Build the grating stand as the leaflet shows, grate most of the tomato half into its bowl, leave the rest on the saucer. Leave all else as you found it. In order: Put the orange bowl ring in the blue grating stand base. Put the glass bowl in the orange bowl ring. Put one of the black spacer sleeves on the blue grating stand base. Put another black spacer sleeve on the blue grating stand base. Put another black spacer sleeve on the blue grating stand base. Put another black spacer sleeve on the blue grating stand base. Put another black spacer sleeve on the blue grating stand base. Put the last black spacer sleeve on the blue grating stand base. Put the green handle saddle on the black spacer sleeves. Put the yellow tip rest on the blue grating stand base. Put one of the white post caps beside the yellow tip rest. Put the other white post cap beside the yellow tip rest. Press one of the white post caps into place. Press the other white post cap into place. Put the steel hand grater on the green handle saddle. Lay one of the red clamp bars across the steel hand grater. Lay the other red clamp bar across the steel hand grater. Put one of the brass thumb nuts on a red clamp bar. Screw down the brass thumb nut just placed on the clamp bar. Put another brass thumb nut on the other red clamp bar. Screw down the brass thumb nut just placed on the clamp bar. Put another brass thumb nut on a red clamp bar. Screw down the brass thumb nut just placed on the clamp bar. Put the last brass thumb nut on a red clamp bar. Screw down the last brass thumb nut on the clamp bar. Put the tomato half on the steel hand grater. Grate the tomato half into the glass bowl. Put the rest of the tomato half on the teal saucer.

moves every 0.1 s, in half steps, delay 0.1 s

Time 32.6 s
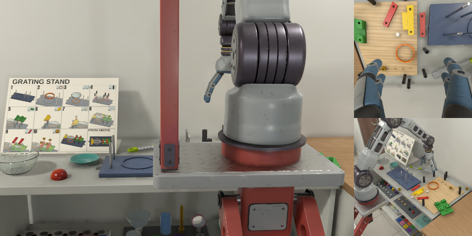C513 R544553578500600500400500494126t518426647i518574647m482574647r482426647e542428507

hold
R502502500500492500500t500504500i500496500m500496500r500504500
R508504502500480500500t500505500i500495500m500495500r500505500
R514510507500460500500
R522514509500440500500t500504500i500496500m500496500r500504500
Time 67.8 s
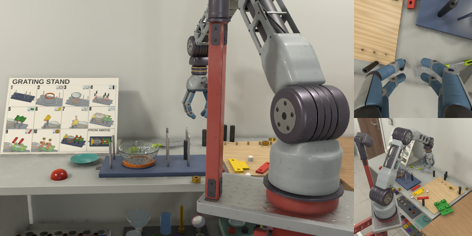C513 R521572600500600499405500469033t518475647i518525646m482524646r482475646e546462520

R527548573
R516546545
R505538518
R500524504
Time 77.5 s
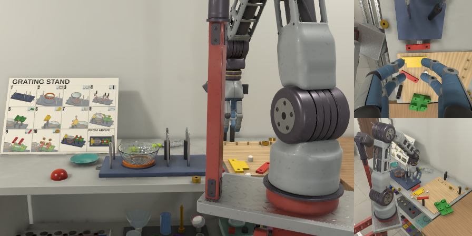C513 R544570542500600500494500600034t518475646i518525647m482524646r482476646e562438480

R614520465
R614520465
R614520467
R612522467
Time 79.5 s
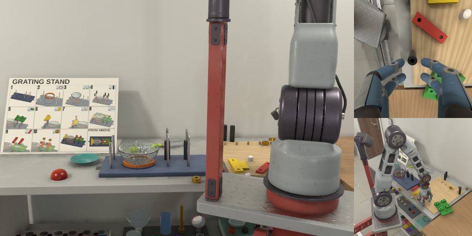C513 R592589528500600499495501600034t518475646i518525647m482524646r482476646e581441489

hold
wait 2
Rt500503500i500496500m500497500r500503500
Rt500507500i500492500m500494500r500506500
Rt500510500i500489500m500490500r500510500
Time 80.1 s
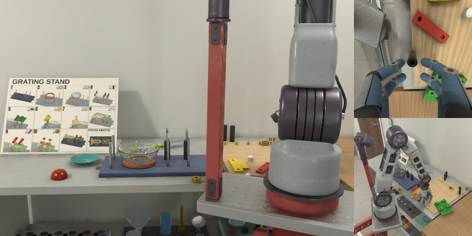C513 R592590528500600499495501600031t518476646i518523647m482523646r482477646e581441490

Rt500510500i500494499m500490500r500510500
Rt500505500i500494499m500495500r500504500
Rt500501500i500498500m500499500
Rt500506497i500486495m500490496r500510496
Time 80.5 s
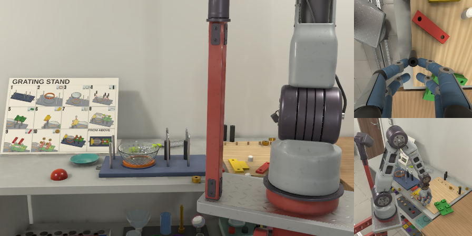C513 R592590528500600499495501600014t518486647i518516647m482514646r482486646e581441490

Rt500511495i500481492m500484493r500516493
R496490502
R492470502t500513495i500483493m500490496r500510496
R472454505
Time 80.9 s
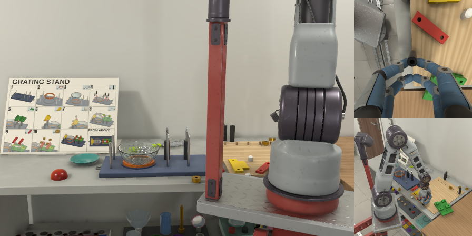C513 R592589528500600499495501600010t518486646i518513646m482506643r482494643e581441490

R442450507
R413454512
R399458513
R393464517i500482493m500491496r500509496
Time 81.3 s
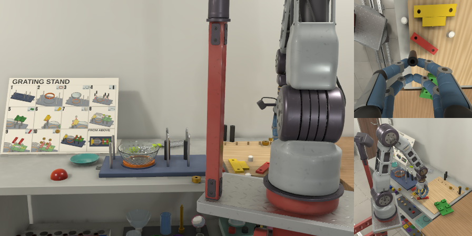C513 R579579529500600500495500600010t518487646i518513646m482506643r482494643e574437480

R391464517t500513494i500481491m500490495r500510495
R391464515i500480491m500489495r500511495
R393464515t500514493i500479490m500488494r500512494
R393464515t500514494i500480491m500489495
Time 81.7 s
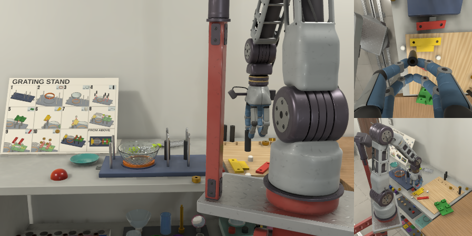C513 R555571533501600500495500600010t518487646i518513646m482506643r482494643e566436473

R393464517t500513494m500490495r500511495
R391464517
R391466517
R393466515
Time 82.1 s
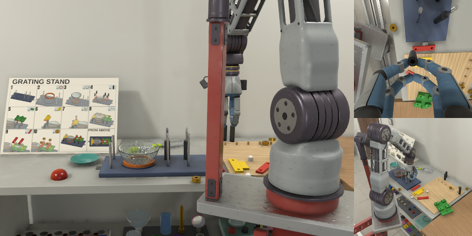C513 R536564536501600500495500600010t518487646i518513646m482506643r482494643e562436473

R395464515
R409474512
R434488509
R462500506
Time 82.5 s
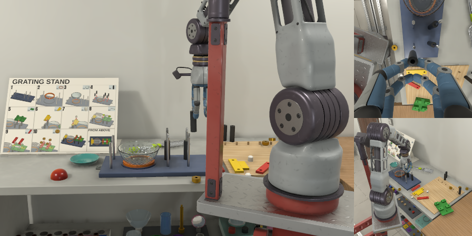C513 R517558538501600500495500600010t518487646i518513646m482506643r482494643e556437475

R482502503
R494502502
Ri500481492r500510495
hold
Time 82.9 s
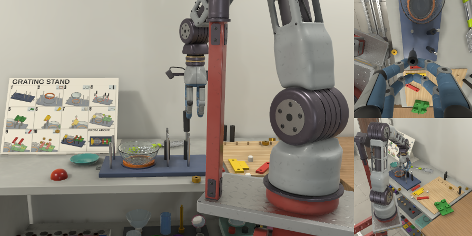C513 R513559539500600500495500600010t518487646i518513646m482506643r482494643e553438477

hold
R502502500500498502500
R504502500
R506504500500500502500
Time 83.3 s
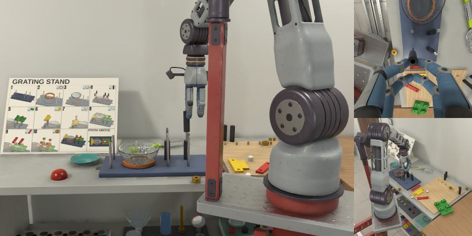C513 R513559539500600500494500600010t518487646i518513646m482506643r482494643e554438477

R506504500
R508506500500500502500
R506504500500500502500
R506506500500500502500
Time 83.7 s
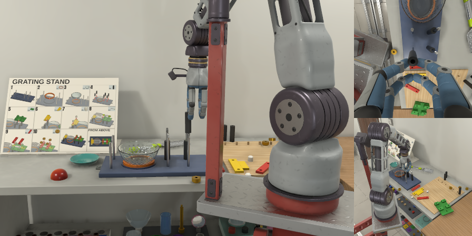C513 R515560539498600500494500600010t518487646i518513646m482506643r482494643e554438477

R504510500
R502514500
R500514500t500512495m500491496r500509496
hold
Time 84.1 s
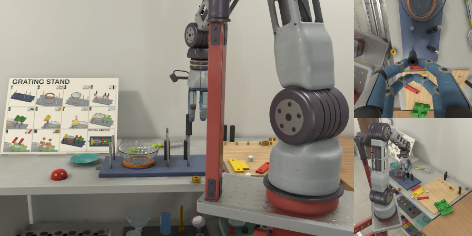C513 R515562539498600500494500600010t518487646i518513646m482506643r482494643e554438478

hold
R500500500
Rt500512495i500482492m500492496
Rt500511495i500483492r500508496
R500508500i500484493m500493496
R500522500r500507496
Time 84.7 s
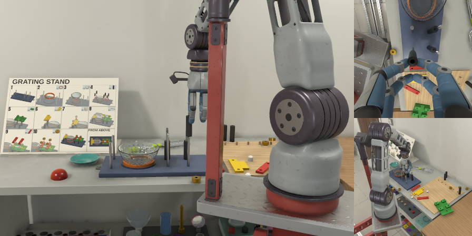C513 R515563539498600499494500600010t518487646i518513646m482506643r482494643e554438479

R500536500i500483493m500492496r500508496
R500544500t500512495i500482492m500491496r500509496
R500548500t500514494i500480491m500489495r500511495
R500550500
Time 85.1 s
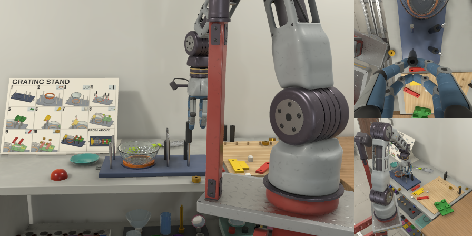C513 R515569539498600499494500600010t518487646i518513646m482506643r482494643e551440482

R500550500
R500550500t500513494r500510495
R500548498
R500548498t500512495i500481492m500491496r500509496
